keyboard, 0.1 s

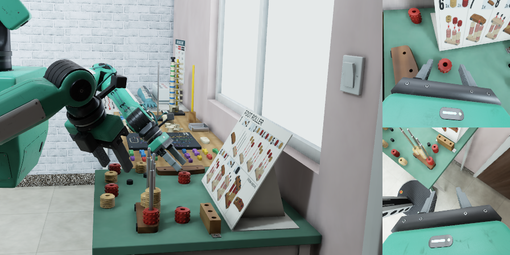R -146 269 921, 30 82 48, 84 0 -54, 51. L -25 457 1571, 70 70 -14, -20 1 -98, 68. Camera 523, 1 20 98, 100 -3 0

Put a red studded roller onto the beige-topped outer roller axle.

L> d2 f4 s1
